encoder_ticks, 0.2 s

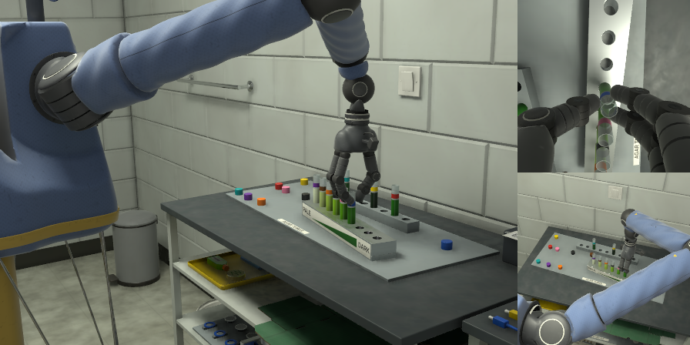R joints 125 53 -130 112 -73 16 -23, 687 -395 122, -4 1 -100, -98 22 4, 11, tips 0 -16 177, 15 17 178, -15 18 178. Torso joints 629. Camera -297 -1522 523, 52 83 -22, 84 -54 -3
3466,2645,565,3321,1218,2233,1782,11,0,-16,177,15,17,178,-15,18,178,629

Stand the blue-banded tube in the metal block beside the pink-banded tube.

3472,2646,569,3320,1210,2240,1781,17,0,-20,176,15,21,178,-15,22,178,629
